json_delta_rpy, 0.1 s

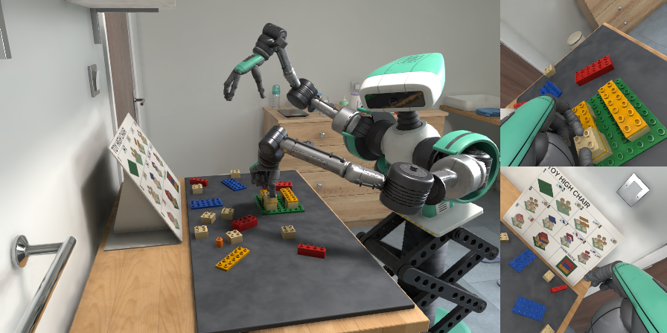R 540 -278 312, 0 -1 -100, 100 0 0, 96, tips 15 -12 123, 21 106 124, 4 106 125, -13 107 122, -28 104 102. L 560 -28 58, 0 1 -100, 19 98 1, 8, tips 17 -31 106, 18 -63 107, 6 -45 62, -10 -43 56, -22 -42 51. Base. Camera 979 949 513, -33 -89 -32, -94 35 -1

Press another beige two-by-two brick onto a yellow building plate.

{"left": {"position": {"x": -0.3, "y": 1.5, "z": 5.1}, "grip": 0.10, "thumb": {"thumb_x": -0.2, "thumb_y": 1.0, "thumb_z": 0.1}}}
